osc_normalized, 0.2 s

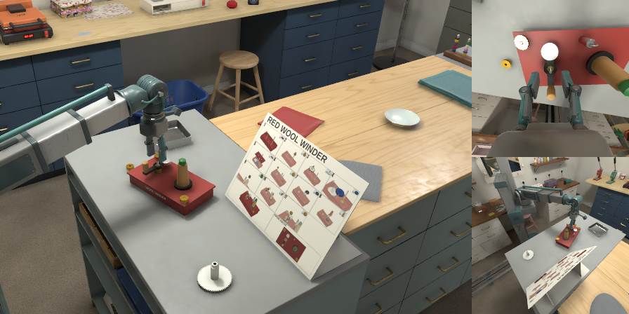R 402 -582 114, 0 0 -100, -79 -62 0, 40. Base. Camera -911 -515 986, 80 -20 -56, -22 -98 4

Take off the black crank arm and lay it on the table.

[0.002, -0.006, -0.057, 0.000, 0.000, 0.000, 0.16, 0.000, 0.000, 0.000]
